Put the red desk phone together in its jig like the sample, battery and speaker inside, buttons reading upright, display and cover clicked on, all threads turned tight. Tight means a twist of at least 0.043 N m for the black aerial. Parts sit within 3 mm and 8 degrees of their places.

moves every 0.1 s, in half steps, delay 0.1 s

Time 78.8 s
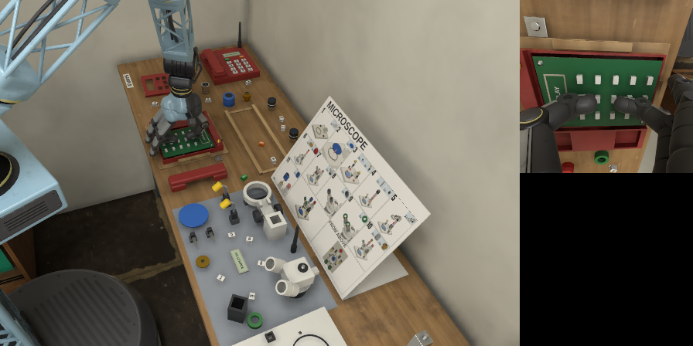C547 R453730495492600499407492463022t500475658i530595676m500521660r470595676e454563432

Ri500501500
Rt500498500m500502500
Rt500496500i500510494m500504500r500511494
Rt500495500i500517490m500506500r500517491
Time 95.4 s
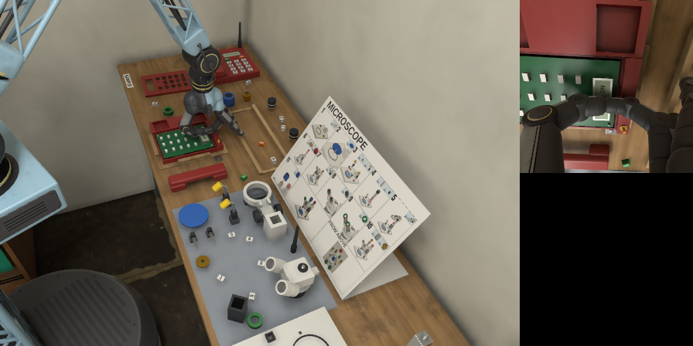C547 R471730501499600500592501538000t500489654i530606671m500505656r470608671e426560466

Ri500493504r500502499
Ri500494503
R500524500
R500528500i500497501
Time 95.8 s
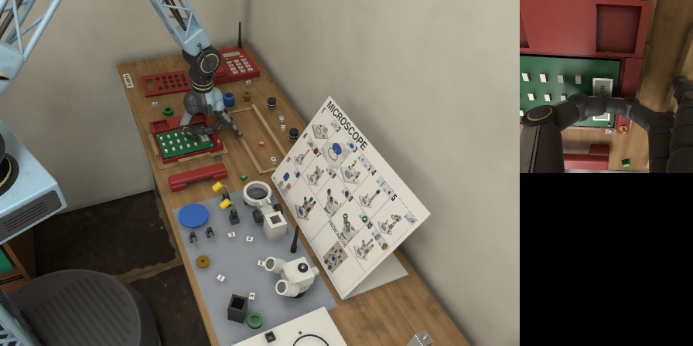C547 R471730501499600500592501538000t500489654i530599675m500505656r470606672e426560466

R500532500i500497501
R500532500i500497501
R500534500m500471480
R500536500
hold
R500538500
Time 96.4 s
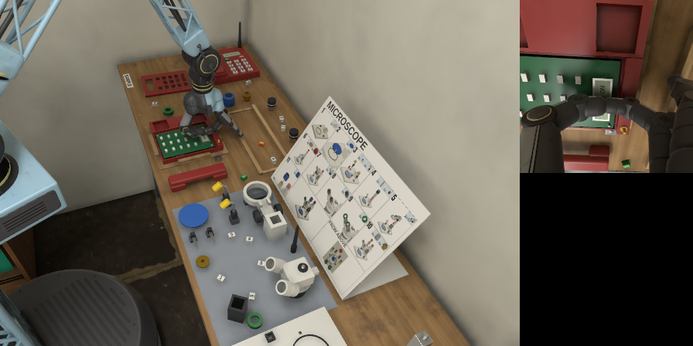C547 R471731501499600500592501538000t500489653i530595676m500505655r470607671e427560466

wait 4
R500516500t500516493i500503499m500474484r500503498
R500526500t500506498i500514493m500489494r500509493
Rt500494503i500521487m500507502r500515488
R498524499t500490505i500524484m500514505r500514489
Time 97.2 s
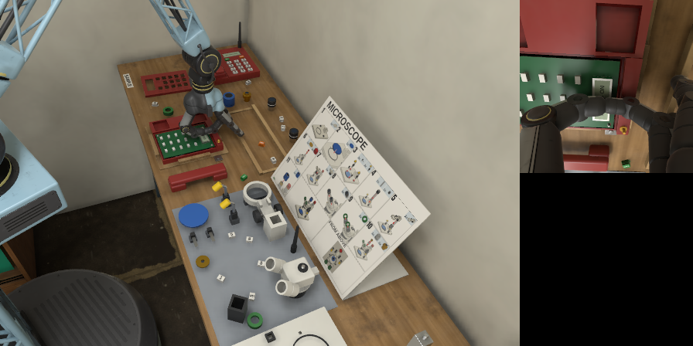C547 R471731501499600500592501538000t500488652i530606671m500505654r470611668e427560466

R498518499t500489506i500516489m500516507r500513490
R498512499t500488508i500510492m500517508
R498510499t500487508i500505496m500517508r500505496
R499504498t500488508m500516508
